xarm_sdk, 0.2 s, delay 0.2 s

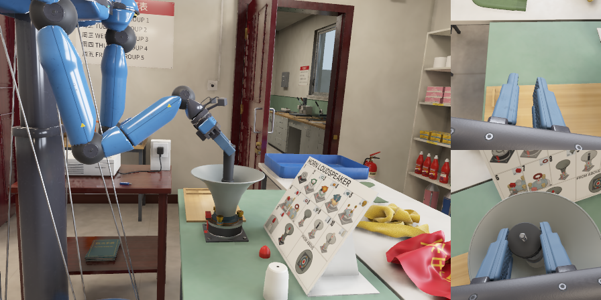R 543 -11 291, 70 7 -71, 9 -100 0, 37. L 461 351 276, 70 14 -70, 9 -99 -11, 22. Base. Camera 641 -1115 493, -10 98 -18, 99 11 5
right.set_servo_cartesian([542.9, -11.2, 291.2, -179.7, -44.7, 5.0])
right.set_gripper_position(334)
left.set_servo_cartesian([461.2, 351.4, 276.3, -171.4, -45.1, -0.9])
left.set_gripper_position(195)
base.move(0.0, 0.0, 0.0)

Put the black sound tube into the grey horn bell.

right.set_servo_cartesian([541.8, -11.5, 229.0, -179.7, -44.8, 5.0])
right.set_gripper_position(227)
left.set_servo_cartesian([461.2, 351.4, 276.3, -171.4, -45.2, -0.9])
base.move(0.0, 0.1, 0.0)
